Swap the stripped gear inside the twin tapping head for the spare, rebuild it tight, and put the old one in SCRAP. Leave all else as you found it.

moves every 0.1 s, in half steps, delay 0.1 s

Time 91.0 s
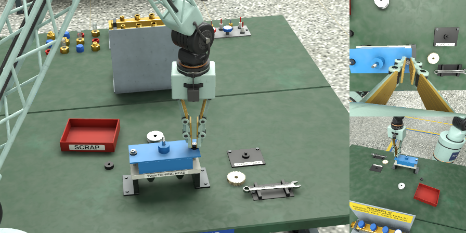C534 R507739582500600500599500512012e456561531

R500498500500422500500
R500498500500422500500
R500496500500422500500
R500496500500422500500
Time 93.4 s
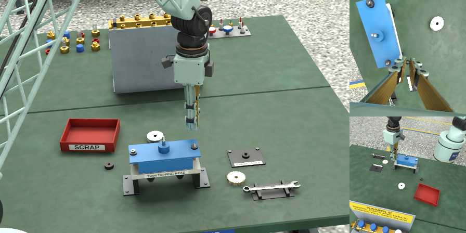C534 R506739603499600498529502596012e455568543

R498574533505532498500
R500576523503532497500
R498580516503534499500
R498582510503532499500
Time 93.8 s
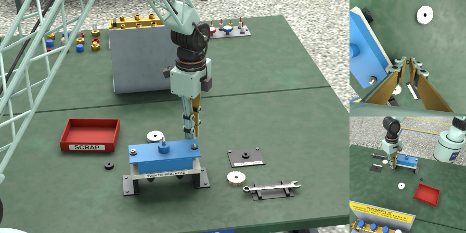C534 R505756609500600499552501586012e460578552

R500576506503532499500
R499566502503530499500
R500552500503518499500
R500536500
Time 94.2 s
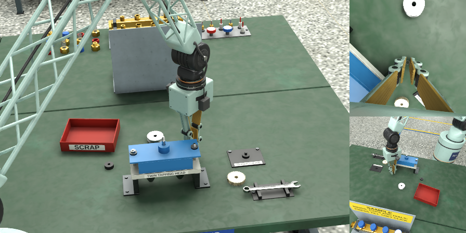C534 R505770610500600500568500573012e464587558

R500518500
R500504500500500500500
hold
hold
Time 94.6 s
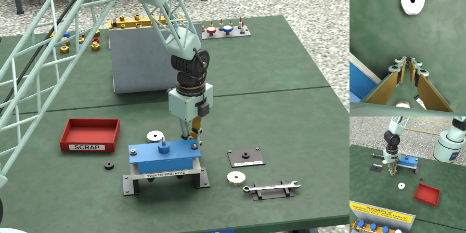C534 R505772610500600500568500573012e465589559

R500502500500500500511
hold
hold
hold
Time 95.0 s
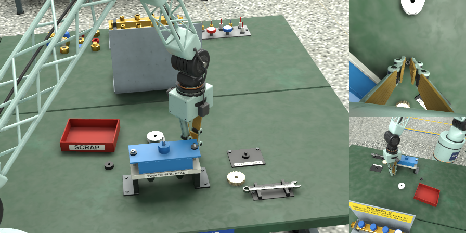C534 R505772610500600500568500573023e465589559

hold
hold
R500494500
R500476500
R500454500500506500511
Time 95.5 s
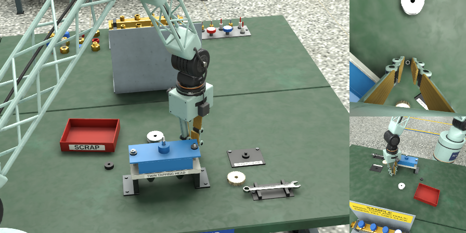C534 R505771610500600500568500573023e464587558

R501436498500520500500
R500428496500530500500
R501422492500534500500
R501420487499534502500
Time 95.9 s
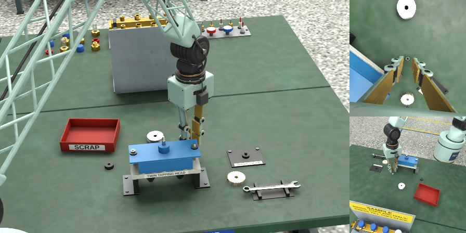C534 R505757609501600501579499561034e459577551

R501422481499532502500
R502424473497532501500
R502428467497532501500
R504436456497532501500
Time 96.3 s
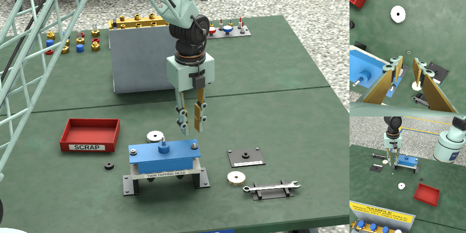C534 R505740604501600501592499539034e454566542

R503446441497532501500
R503464435499532502500
R504486427499532502500
R506508434497532501500
